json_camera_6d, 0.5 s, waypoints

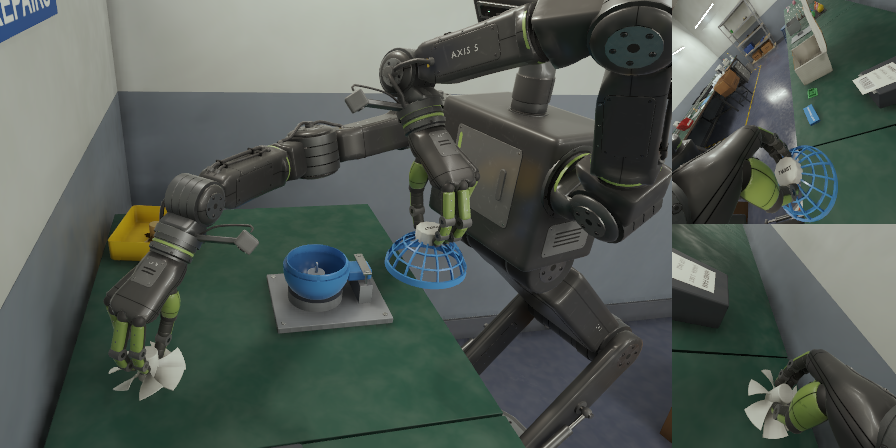R -253 179 724, -14 92 38, -42 29 -86, 20, tips 15 29 124, 24 64 125, 6 65 125, -10 41 56, -22 42 51. L 134 7 760, -6 89 46, -54 -41 73, 33, tips 15 -23 125, 24 -71 125, 6 -71 125, -10 -43 56, -22 -42 51. Camera 1381, 6 -89 -45
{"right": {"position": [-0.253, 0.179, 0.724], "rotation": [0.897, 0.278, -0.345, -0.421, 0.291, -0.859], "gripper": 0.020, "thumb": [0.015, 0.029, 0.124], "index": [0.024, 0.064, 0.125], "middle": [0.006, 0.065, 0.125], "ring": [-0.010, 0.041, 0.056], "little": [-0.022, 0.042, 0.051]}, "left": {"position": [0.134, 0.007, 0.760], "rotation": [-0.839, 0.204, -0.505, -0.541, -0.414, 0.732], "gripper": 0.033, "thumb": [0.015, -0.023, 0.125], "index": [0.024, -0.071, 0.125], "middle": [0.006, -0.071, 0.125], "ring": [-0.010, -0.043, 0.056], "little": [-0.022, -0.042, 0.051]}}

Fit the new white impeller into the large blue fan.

{"right": {"position": [-0.242, 0.167, 0.732], "rotation": [0.882, 0.290, -0.371, -0.450, 0.285, -0.846], "gripper": 0.005, "thumb": [0.017, 0.047, 0.118], "index": [0.022, 0.055, 0.122], "middle": [0.006, 0.056, 0.122], "ring": [-0.011, 0.043, 0.056], "little": [-0.021, 0.041, 0.051]}, "left": {"position": [0.135, 0.007, 0.759], "rotation": [-0.839, 0.204, -0.505, -0.541, -0.413, 0.732], "gripper": 0.019, "thumb": [0.018, -0.048, 0.118], "index": [0.022, -0.058, 0.122], "middle": [0.006, -0.059, 0.121], "ring": [-0.010, -0.042, 0.056], "little": [-0.022, -0.042, 0.051]}}
